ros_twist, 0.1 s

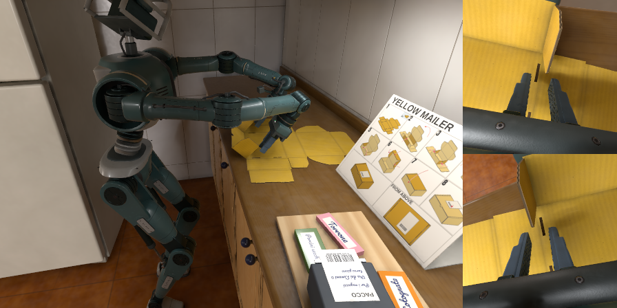R 483 -107 49, -56 1 -83, 1 100 1, 25. L 483 124 50, -56 0 -83, 1 100 -1, 25. Base. Camera 368 -1049 552, 0 87 -49, 100 -1 -2

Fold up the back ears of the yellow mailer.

right_twist: {linear: {x: 0.163, y: -0.049, z: 0.015}, angular: {x: 0.00, y: -0.67, z: -0.01}}
right_gripper: {position: 0.016}
left_twist: {linear: {x: 0.157, y: 0.044, z: 0.016}, angular: {x: -0.01, y: -0.73, z: 0.00}}
left_gripper: {position: 0.016}
cmd_vel: {linear: {x: 0.000, y: 0.000}, angular: {z: 0.00}}
